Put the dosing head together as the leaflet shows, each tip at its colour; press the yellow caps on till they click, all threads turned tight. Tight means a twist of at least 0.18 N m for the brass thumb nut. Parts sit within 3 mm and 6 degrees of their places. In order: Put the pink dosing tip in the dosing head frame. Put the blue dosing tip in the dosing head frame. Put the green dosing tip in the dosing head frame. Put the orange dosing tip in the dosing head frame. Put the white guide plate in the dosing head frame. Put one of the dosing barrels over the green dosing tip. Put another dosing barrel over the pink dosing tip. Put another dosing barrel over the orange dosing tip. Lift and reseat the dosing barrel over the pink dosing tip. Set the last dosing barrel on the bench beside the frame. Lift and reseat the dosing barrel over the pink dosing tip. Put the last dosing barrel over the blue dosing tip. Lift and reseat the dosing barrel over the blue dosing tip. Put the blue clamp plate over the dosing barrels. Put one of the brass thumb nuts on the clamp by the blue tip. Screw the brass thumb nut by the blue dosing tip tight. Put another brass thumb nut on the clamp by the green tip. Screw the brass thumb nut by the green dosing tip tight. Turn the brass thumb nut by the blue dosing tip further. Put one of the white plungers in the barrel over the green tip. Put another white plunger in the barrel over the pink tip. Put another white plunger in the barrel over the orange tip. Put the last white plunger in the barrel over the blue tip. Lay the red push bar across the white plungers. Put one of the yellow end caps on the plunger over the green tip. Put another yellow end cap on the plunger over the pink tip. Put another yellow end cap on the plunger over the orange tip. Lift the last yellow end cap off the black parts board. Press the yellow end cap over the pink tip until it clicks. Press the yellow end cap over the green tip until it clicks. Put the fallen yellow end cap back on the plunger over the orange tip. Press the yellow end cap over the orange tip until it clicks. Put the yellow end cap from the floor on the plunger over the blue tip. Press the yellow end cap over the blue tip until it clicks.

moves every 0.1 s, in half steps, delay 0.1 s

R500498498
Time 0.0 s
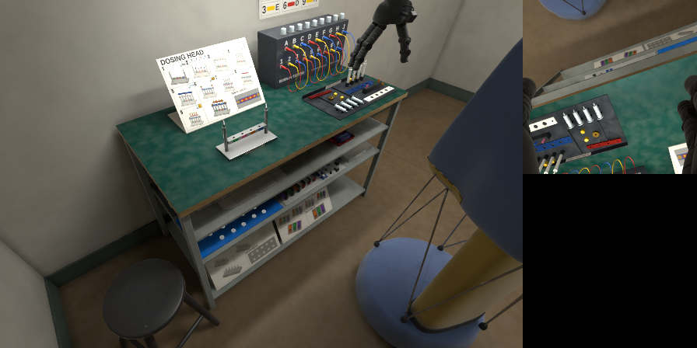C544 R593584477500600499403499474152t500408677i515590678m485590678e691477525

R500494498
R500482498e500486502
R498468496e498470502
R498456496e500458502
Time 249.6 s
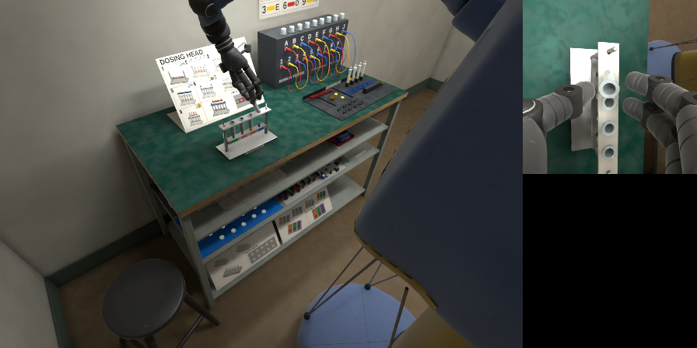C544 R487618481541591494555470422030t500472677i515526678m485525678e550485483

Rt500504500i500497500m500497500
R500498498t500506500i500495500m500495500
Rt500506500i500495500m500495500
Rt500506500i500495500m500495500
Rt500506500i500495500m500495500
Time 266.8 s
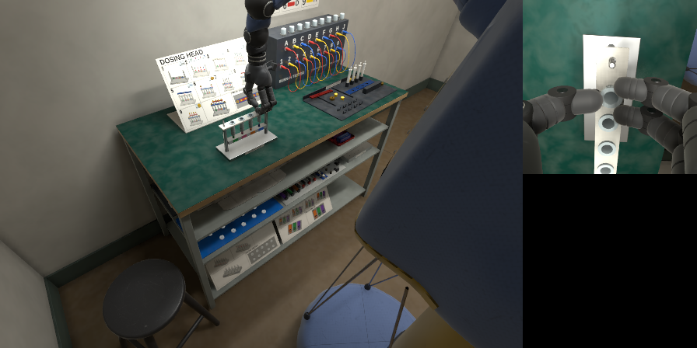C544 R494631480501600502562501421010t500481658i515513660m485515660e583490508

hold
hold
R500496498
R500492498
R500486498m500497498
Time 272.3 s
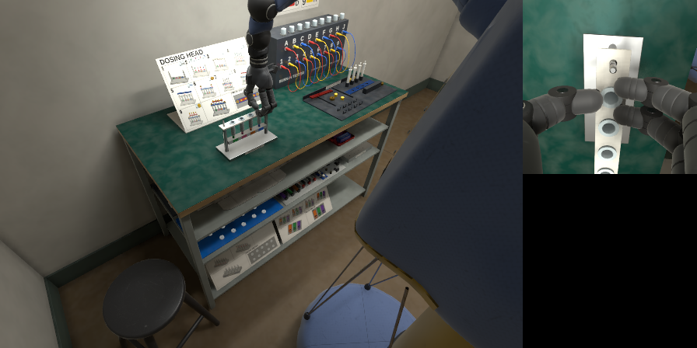C544 R494633480499600501561502421010t500482658i515513660m485515660e585491509

Rt500499500i500501500m500501500
Rt500497500i500503500m500503500
Rt500496500i500504500m500504500
Rt500493500i500509500m500508500
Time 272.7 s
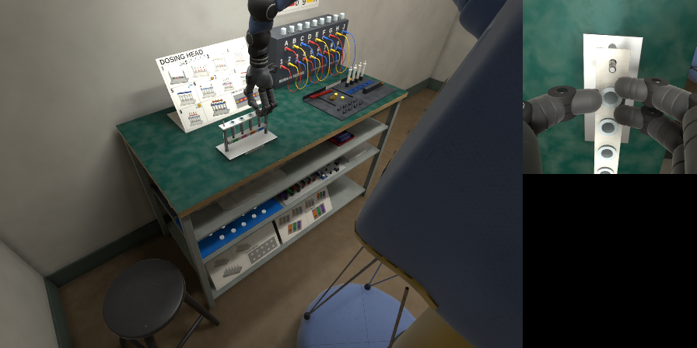C544 R494633480499600501561502421013t500480658i515515660m485516660e585491509

Rt500495500i500509500m500508500
hold
hold
Rm500501500
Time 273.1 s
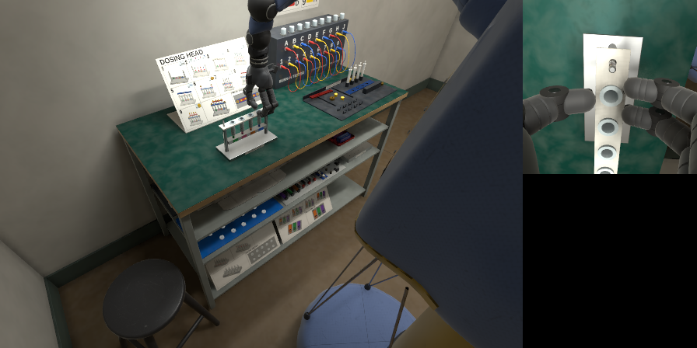C544 R494633480499600501561502421027t500474658i515523660m485524660e585491509

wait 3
R500496498
hold
R500494498
R500490498
R498476498
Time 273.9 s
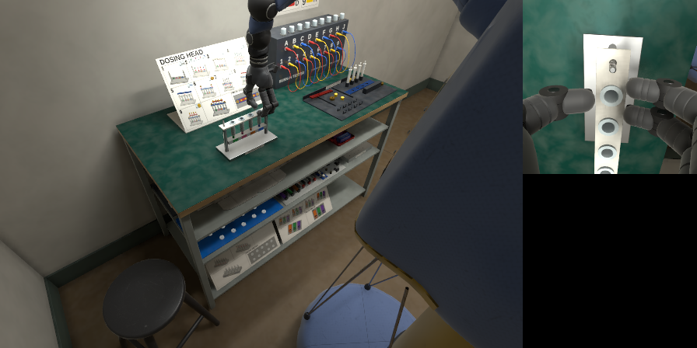C544 R494632480499600501561502421028t500474658i515524660m485525660e585491509

R492464502
R475454517e497478488
R456450534e483480483
R441458547500498498500e471490482
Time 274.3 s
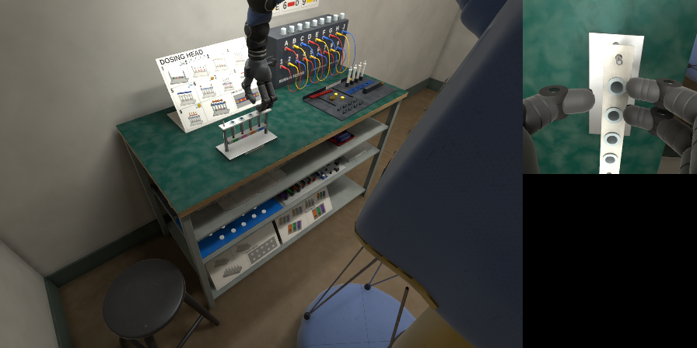C544 R490624483498600501562502421028t500474658i515524660m485525660e585486506

R435474551e459504482
R435488549500500498500e455512484
R446500541e457518488
R467514524500500500500e470522496
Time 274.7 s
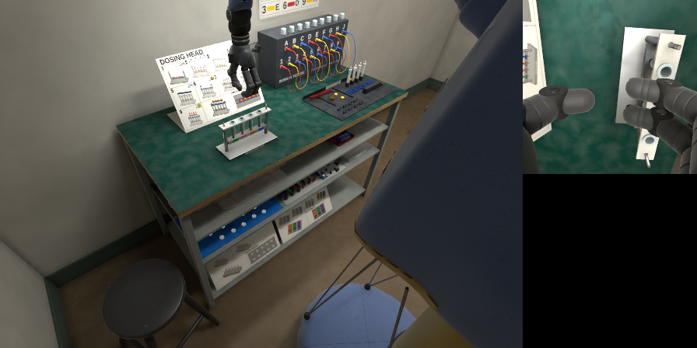C544 R476620495500600500562500422028t500474658i515524660m485525660e575487503

R485518509
R496510502
R500500498
hold
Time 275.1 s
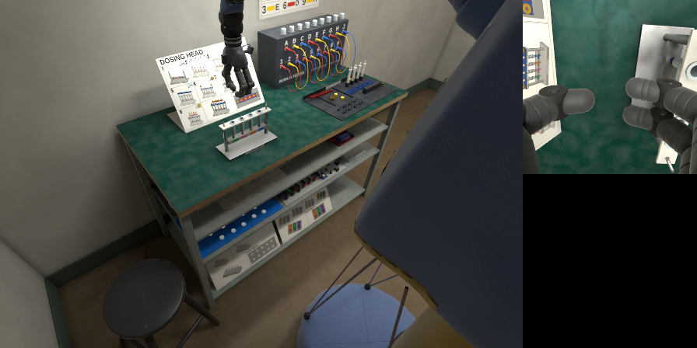C544 R473623498500600500562500422028t500474658i515524660m485525660e573489503

hold
Rt500499501i500501501m500501501
Rt500490510i500511509m500511509
Rt500469519i500533519m500533519
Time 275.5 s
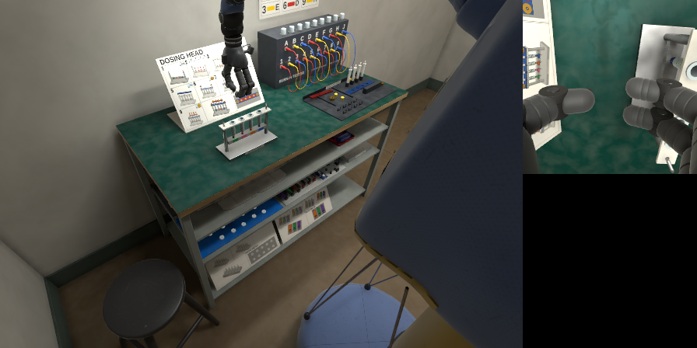C544 R473623497500600500562500422033t500471661i515527663m485527663e573489503

Rt500449518i500550518m500550518
Rt500451509i500553508m500553508
hold
Rt500482497i500517497m500517497
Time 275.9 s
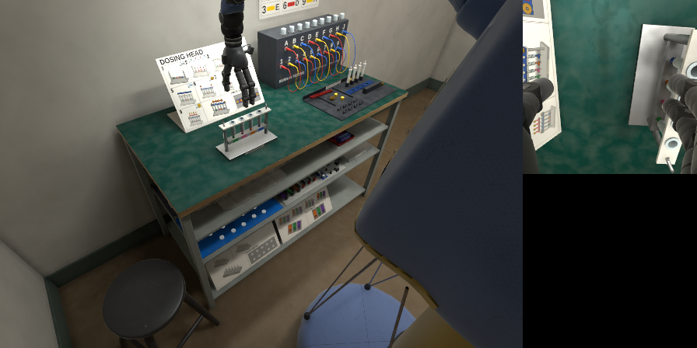C544 R473623497500600500562500422146t500417679i515585680m485585680e573489503

hold
hold
R510484503t500505500i500495500m500495500
R523474511t500512500i500488500m500488500
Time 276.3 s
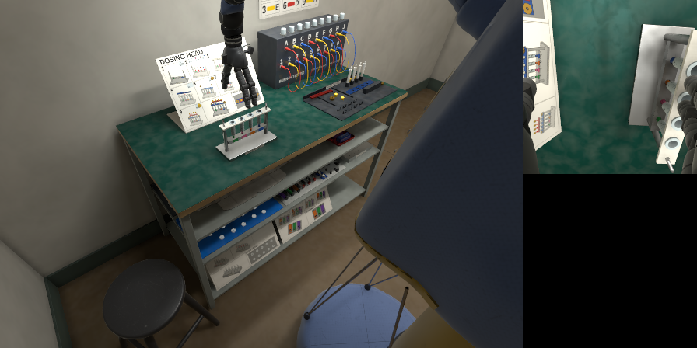C544 R474622498500600500562500422152t500410677i515588678m485589678e575488503

R549474525i500488500e551504527
R570482538t500509499i500489499m500490499e574518544
R581492549t500507499i500489499m500490499
R585500549t500506500i500489500m500489500
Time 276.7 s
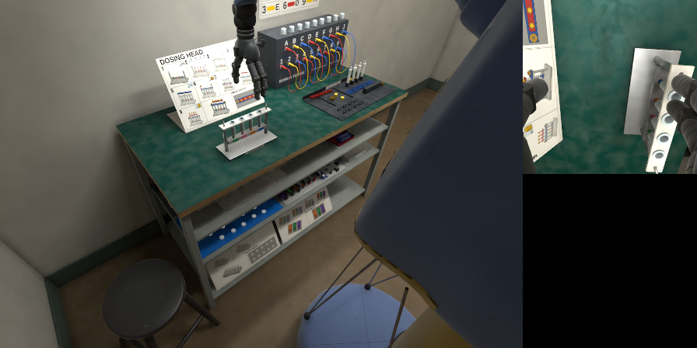C544 R488619507500600500562500422127t500423677i515572678m485574678e590489510

R586504547t500506500i500488500m500488500e582520537
R585504549t500507500i500487500m500488500e588536541
R587506549t500508500i500488500m500488500
R587508551t500508499i500488500m500488500
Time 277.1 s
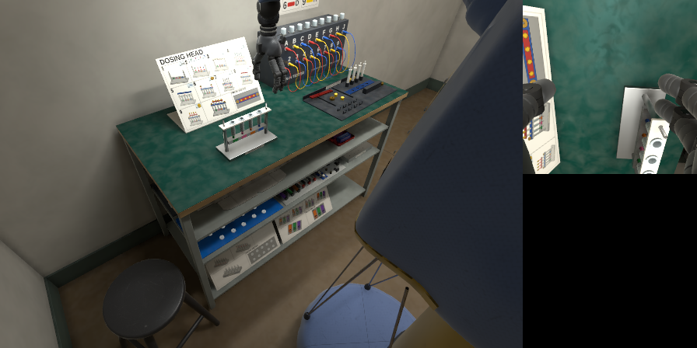C544 R507620518500600500562500422104t500432677i515557678m485559678e610494518

R585510549500498500500t500508500i500487500m500488500
R585510549t500509500i500488500m500488500e575512514
R586512547t500510500i500488500m500488500e579528518
R586512547t500510500i500488500m500488500e583548523
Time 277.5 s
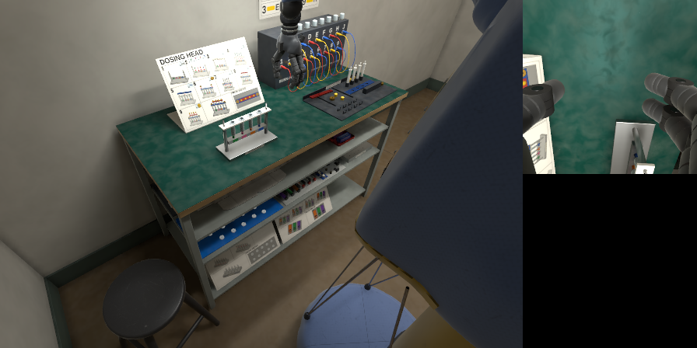C544 R527623530499600500563500422079t500442677i515543678m485545678e630497522

R587514551t500509500i500488500m500488500
R585514549t500511500i500488500m500488500
R585512549t500512500i500488500m500488500
R585514549t500512500i500490500m500488500e568518500
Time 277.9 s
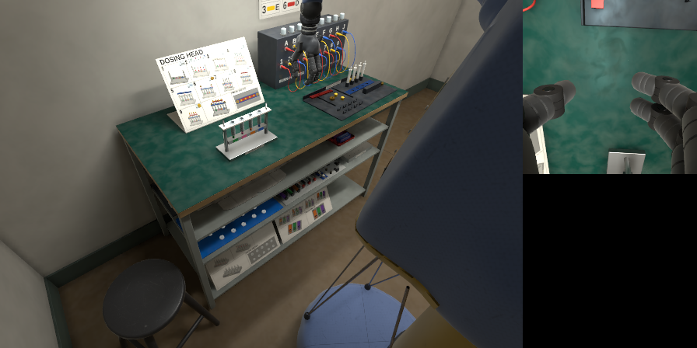C544 R546627542499600500563500422052t500455677i515529678m485531678e649504524

R587516549t500512500i500495500m500495500e564518498
R585516549500498498500t500512500i500497500m500495500e568520496
R585516549t500513500e564524496
R583516549t500504499i500496499m500495499
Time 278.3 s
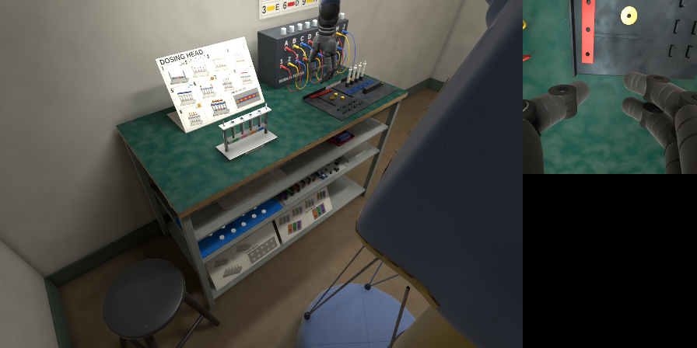C544 R566631553500600499564500423031t500470677i515523678m485523678e664508523

R584518547t500516494i500486495m500486495e566550498
R583520549t500505499i500497499m500497499
R585520549502500500500t500515495i500491497m500491497
R585520549t500496503i500508503m500508503
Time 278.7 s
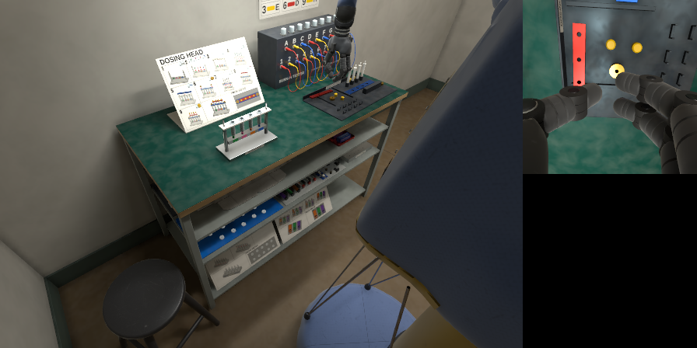C544 R585636565499600500564500423012t500481674i515516676m485516676e680517521

R584522545
R584524547e539522490
R578524544e531520492
R568526540m500501500e532540494
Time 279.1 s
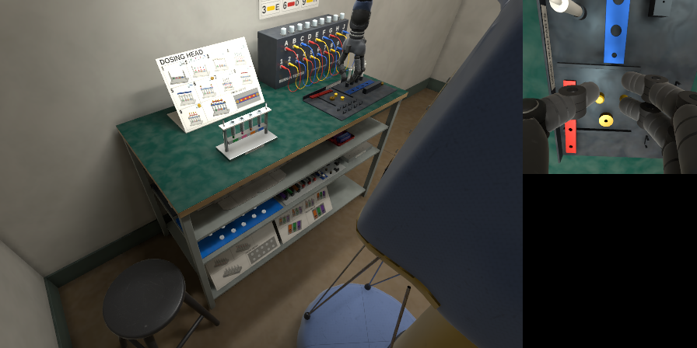C544 R604642576499600500564500423023t500477676i515522678m485522678e690522518

R547526525e522540497
R525524511
R506512502
hold
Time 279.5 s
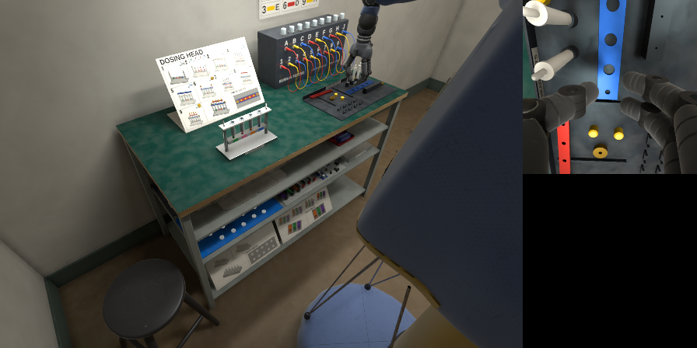C544 R611648580500600500564500423023t500476676i515522678m485523678e694527518

R500496496
hold
R500500498
R500516498
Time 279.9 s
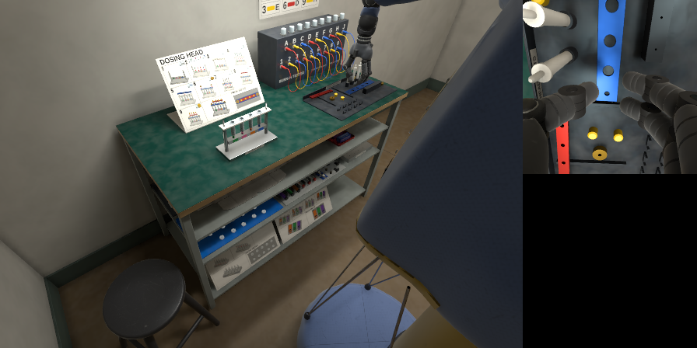C544 R611648580500600500564500423023t500476676i515522678m485523678e694528518

R502532498
R502536498500498500500e492528508
R500530496e496532506
R500520496e498524504
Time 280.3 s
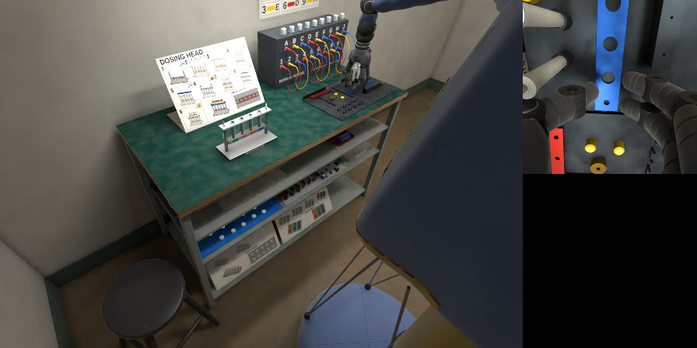C544 R611656580500600500564500423023t500476676i515522678m485523678e693532519

R500510496
hold
R500498498
hold
hold
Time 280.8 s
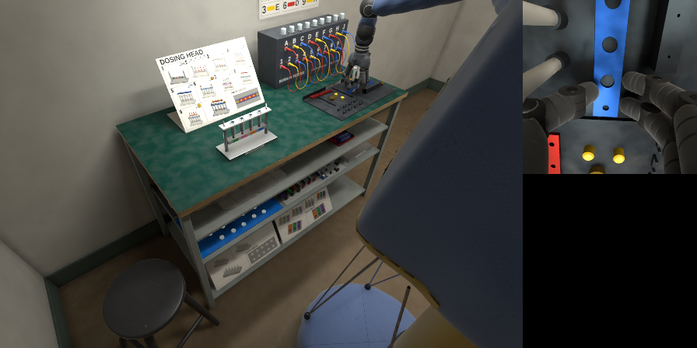C544 R611658580500600500564500423023t500476676i515522678m485523678e693533519

Rt500504500i500496500m500496500
Rt500505500i500495500m500495500
Ri500495500m500495500
Rt500505500i500495500m500495500
Rt500505500i500495500m500495500
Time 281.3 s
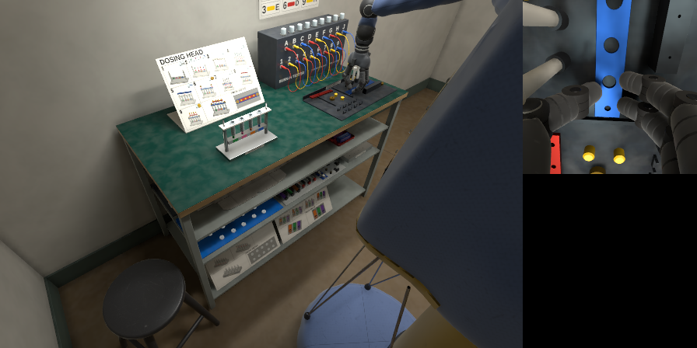C544 R611658580500600500564500423015t500481676i515518678m485518678e693533519

Rt500505500i500495500m500494500
Rt500505500i500495500m500494500
Rt500503499i500497499m500497499
Rt500510496i500493497m500493497
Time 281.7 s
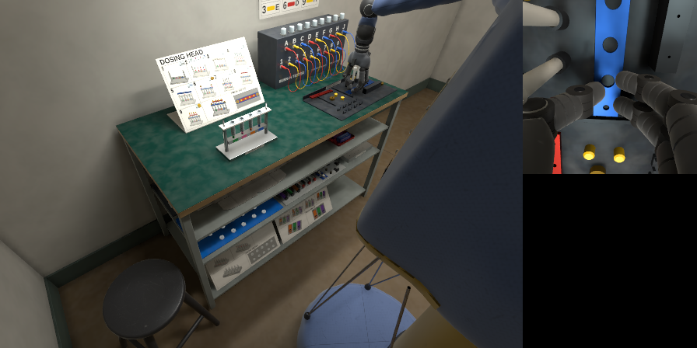C544 R611657580500600500564500423009t500484677i515515679m485515679e693533519

Rt500516492i500488494m500488494
R500498496t500518492i500486494m500486494
R500490496
R498480496t500518492
R487464487
R471452474
R452450459
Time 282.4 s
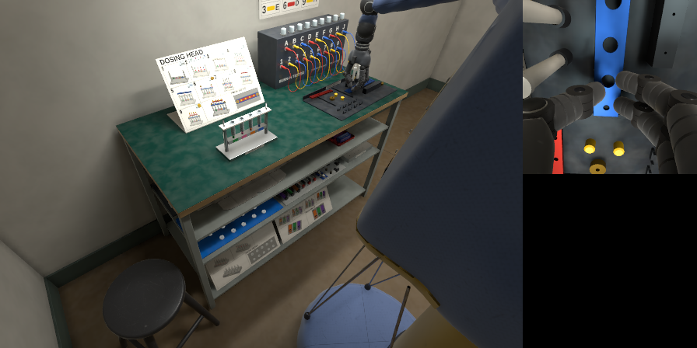C544 R609653579499600500564500423009t500484677i515515679m485515679e694532518

R435452446e469478510
R425458440e459476514
R421462436e453480515
R423466436500502500500e457484514
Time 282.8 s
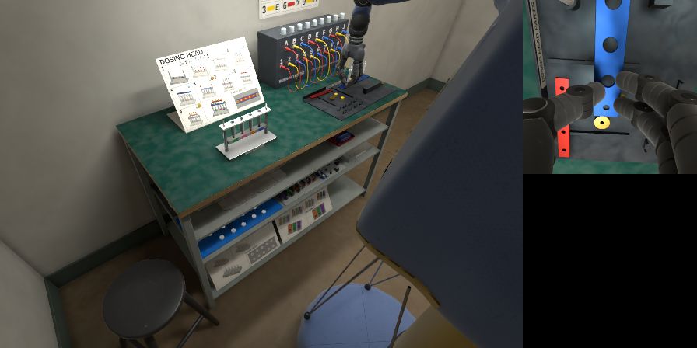C544 R594643567500600500564500423009t500484677i515515679m485515679e687526521

R423466438e453482513
R421468436e445482515
R421470436e441482515
R421470436e437484515
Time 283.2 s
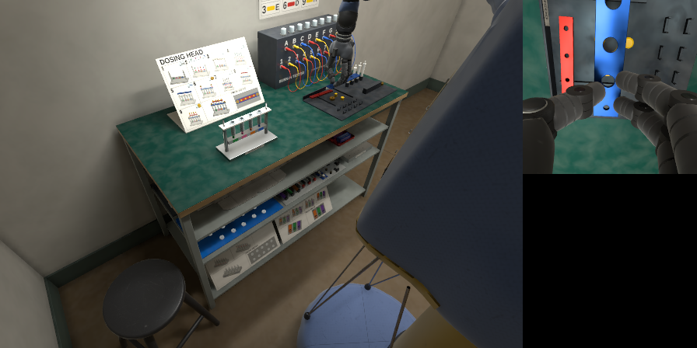C544 R577637553500600501564501423009t500484677i515515679m485515679e675521524

R423472436e439484513
R421474436e437480511
R422474434e428464506
R422472434e422454502
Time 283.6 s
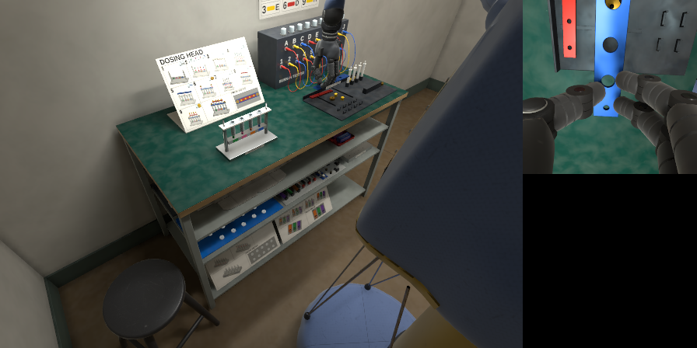C544 R559631539500600501564501423009t500484677i515515679m485515679e660515526

R421474436500502500500e422466502
R421476438e424484504
R421476436e424486502
R421478436e422482498
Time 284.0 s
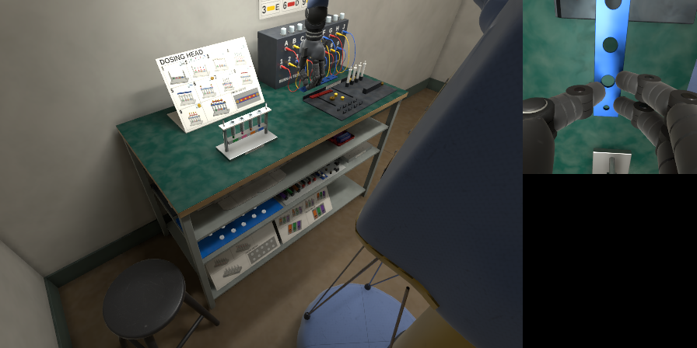C544 R541626525500600501563500422009t500484677i515515679m485515679e643508526

R420478434
R420476434
R420478434e416484489
R418480433e409458477
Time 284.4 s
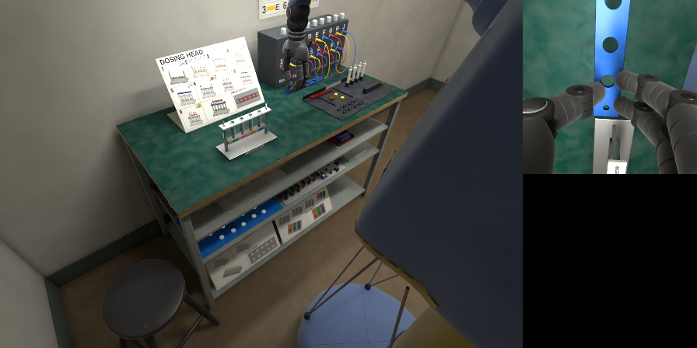C544 R523622511500600500563500422009t500484677i515515679m485515679e624504524

R420480434e409458473
R422480434e415480477
R421482436500502500500e417494479
R419484436e415496475
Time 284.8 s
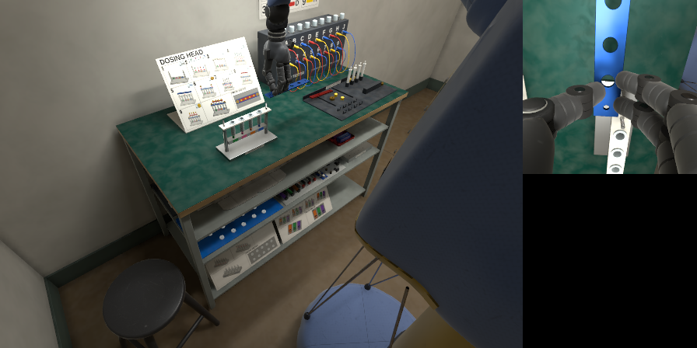C544 R505619497500600500563500422009t500484677i515515679m485515679e603497518

R420486434e413496471
R418486433e417500471
R420486434e418504469
R420490434e418504465
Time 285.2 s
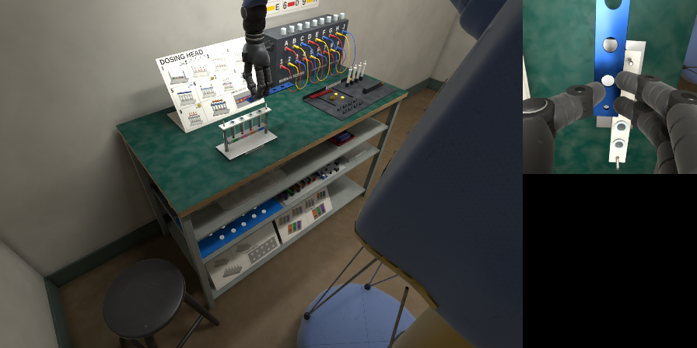C544 R487616483501600500562500422009t500484677i515515679m485515679e584496511

R420494434e418504461
R425500438e422510462
R433506444e430514464
R454516461e451518477
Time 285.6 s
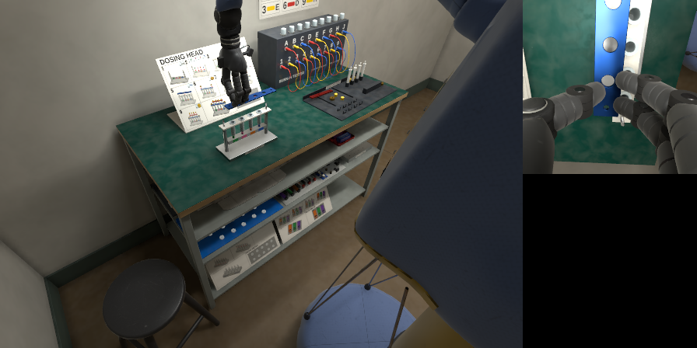C544 R470616469501600500562500422009t500484677i515515679m485515679e566497502

R475520479
R493512490
hold
hold
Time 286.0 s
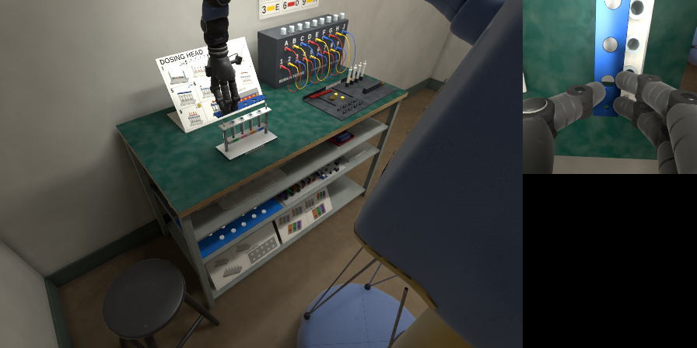C544 R465620465500600500562500422009t500484677i515515679m485515679e562499500

hold
R509498484
R518498473
R520498473498500498500
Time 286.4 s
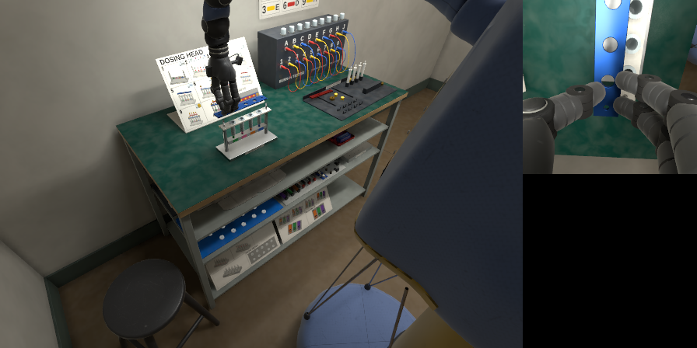C544 R466620463500600500562500422009t500484677i515515679m485515679e563499501

R517498477
hold
R502498494498500498500
R500500496
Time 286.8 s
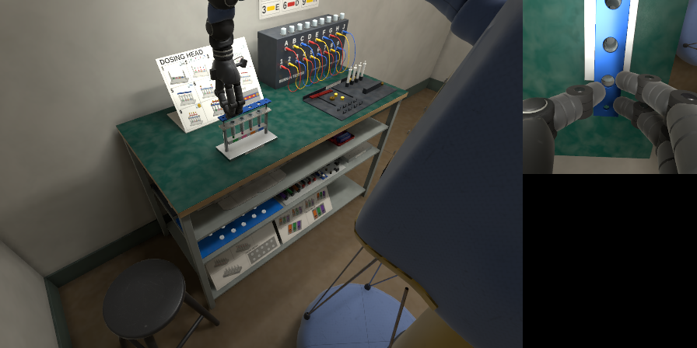C544 R469620460501600499562499422009t500484677i515515679m485515679e564499501

R500502496
R500506496
R500508498
R500506498
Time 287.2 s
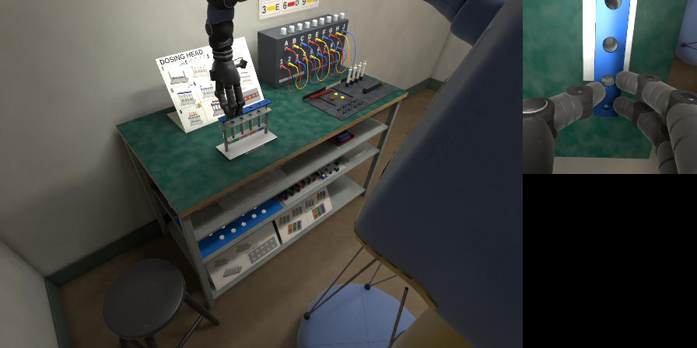C544 R469621459502600498562497422009t500484677i515515679m485515679e563501501

hold
hold
hold
R500506498
R500516498
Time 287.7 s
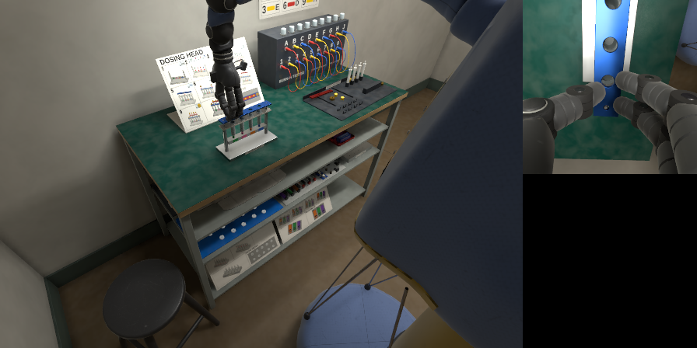C544 R469622459501600498562498422009t500484677i515515679m485515679e563501502

R500516496
R500508496
R502502498502498500500
R504500498
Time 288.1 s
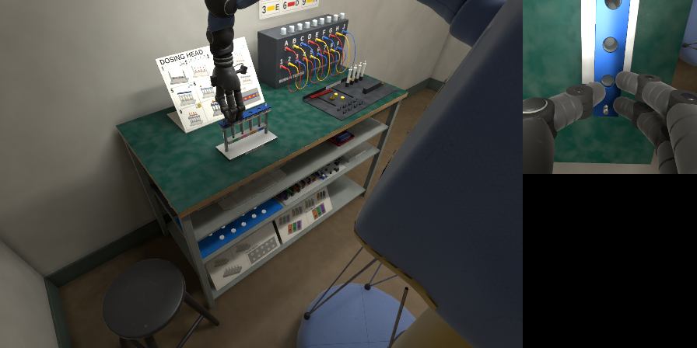C544 R469625460502600498562498422009t500484677i515515679m485515679e562503502

R500498496
R494498496500504500500
R494498496500502500500
R498498498500496500500
